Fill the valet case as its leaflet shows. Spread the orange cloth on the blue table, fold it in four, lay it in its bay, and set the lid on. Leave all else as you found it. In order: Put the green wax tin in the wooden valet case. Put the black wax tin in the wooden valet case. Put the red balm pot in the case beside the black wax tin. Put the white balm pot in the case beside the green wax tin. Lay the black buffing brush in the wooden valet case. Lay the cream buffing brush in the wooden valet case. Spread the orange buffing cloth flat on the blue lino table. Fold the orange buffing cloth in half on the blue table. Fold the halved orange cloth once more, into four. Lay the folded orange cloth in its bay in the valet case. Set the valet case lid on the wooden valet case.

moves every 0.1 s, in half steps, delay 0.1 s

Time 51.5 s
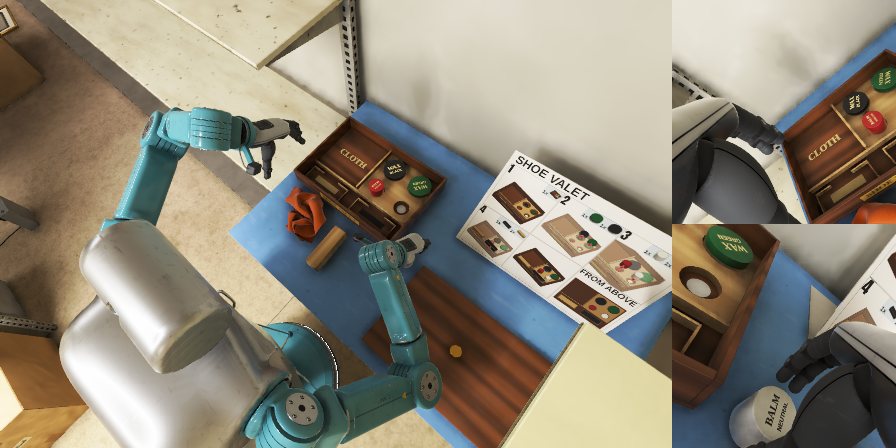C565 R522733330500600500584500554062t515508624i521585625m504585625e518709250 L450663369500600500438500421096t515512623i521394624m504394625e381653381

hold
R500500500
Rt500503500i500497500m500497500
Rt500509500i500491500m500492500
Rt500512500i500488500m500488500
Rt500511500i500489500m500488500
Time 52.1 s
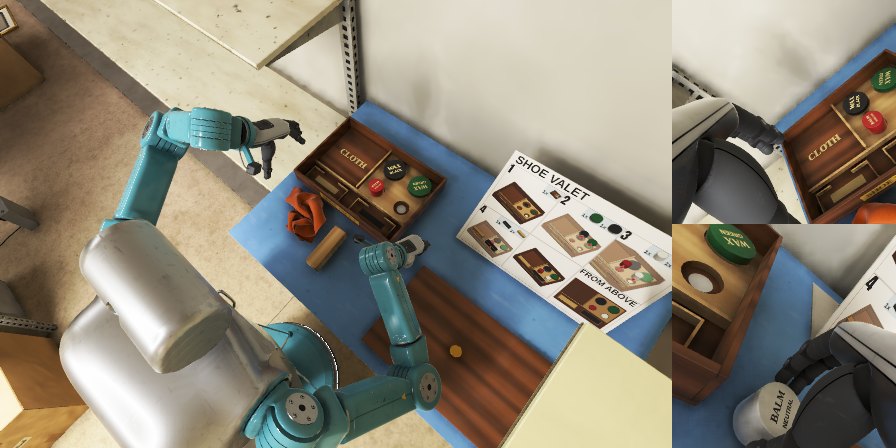C565 R522735330500600500584500554047t515516625i521577625m504578625e517710249 L450663369500600500438500421096t515512623i521394624m504394625e381653381

Rt500502500i500499500m500499500
Rt500505499i500497499m500502499
Rt501511498i500494499m500500499
Rt501512497i499492498m500497499
Rt501513497i499489498m500495499
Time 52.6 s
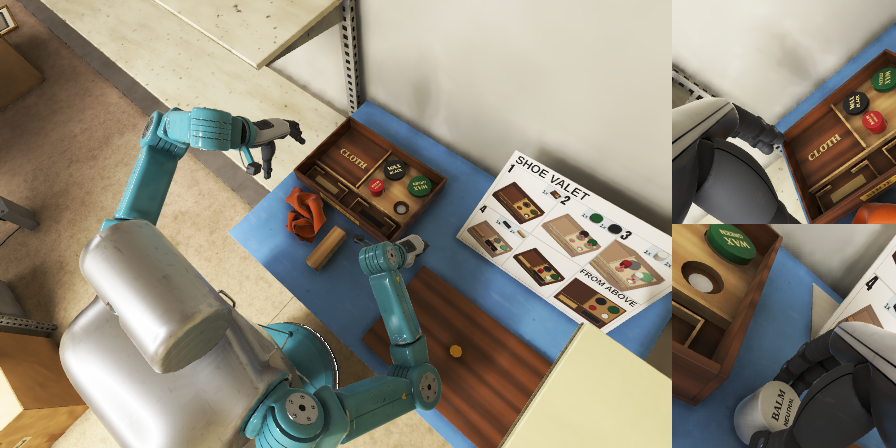C565 R522735330500600500584500554040t515520624i521575625m504575625e517710249 L450663369500600500438500421096t515512623i521394624m504394625e381653381

Rt501513498m500495499
hold
hold
R500482500m500496500
R500460502
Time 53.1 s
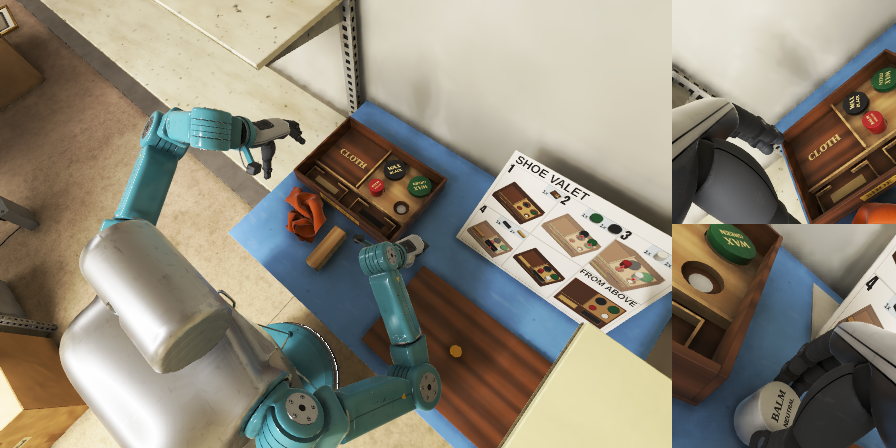C565 R522735330500600500584500554039t515520624i521574625m504574624e517710249 L450663369500600500438500421096t515512623i521394624m504394625e381653381

R501432506
R501414516
R500422547e506458569
R499444580e494456587
R498470602e480460592
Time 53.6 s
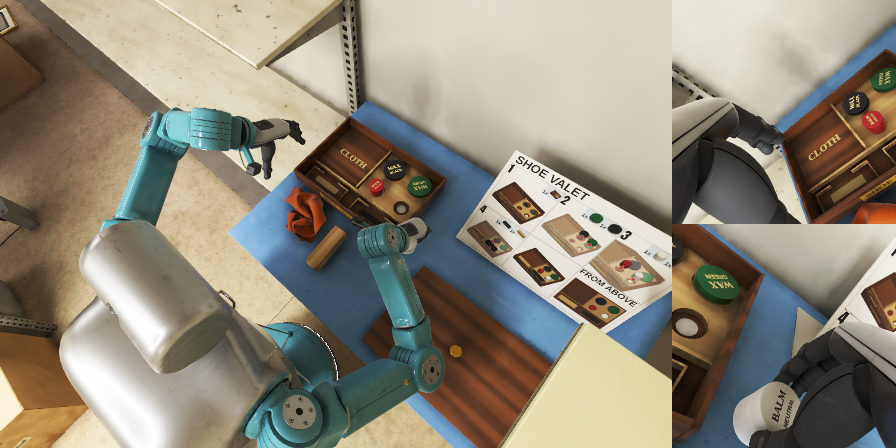C565 R522716340500600500584500554039t515520624i521574625m504574625e518701264 L450663369500600500438500421096t515512623i521394624m504394625e382653381

R498490612500500500500
R498502614
R499512610
R499538588
R501560562
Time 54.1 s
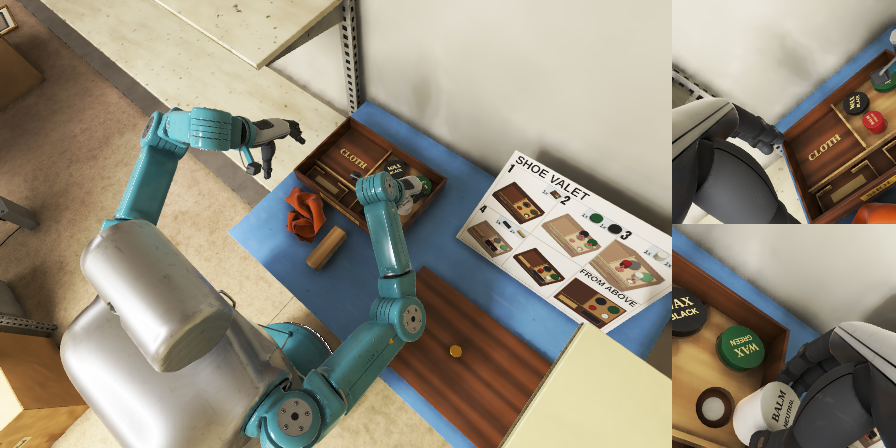C565 R521716365499600499584501554039t515520624i521574625m504574625e510693282 L450663369500600500438500421096t515512623i521394624m504394625e382653382

R502562531
R500548510
R500526502
R500510500
hold
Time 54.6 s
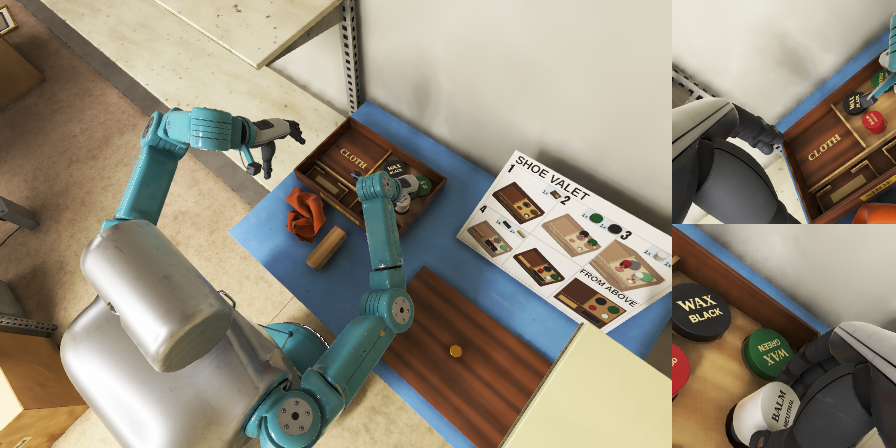C565 R521728371500600500584500554039t515520624i521574625m504573625e505695286 L450663369500600500438500421096t515512623i521394624m504394625e382653382

hold
hold
R500502500
R498506500498500498500
R496508499497500495500
R494510499495500493500
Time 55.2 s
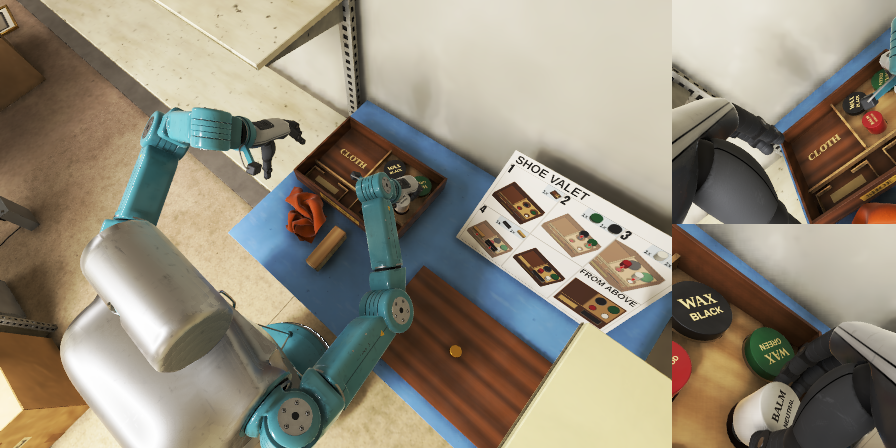C565 R521729371501600499584499554039t515520624i521574625m504573625e504695286 L450663369500600500438500421096t515512623i521394624m504394625e382653382

R496510499
R498510500
R500510500
R500510500
R500510500
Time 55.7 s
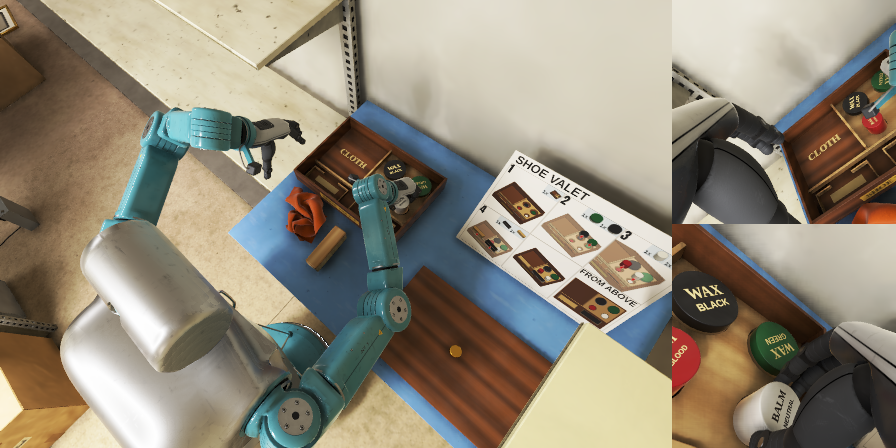C565 R521732371504600498584498554039t515520624i521574625m504573625e503696286 L450663369500600500438500421096t515512623i521394624m504394625e382653382

R500510500
R500508500
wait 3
Rt500514497m501496498
Rt500507499i500495499m500498499
Rt501500500i500500501m500500501
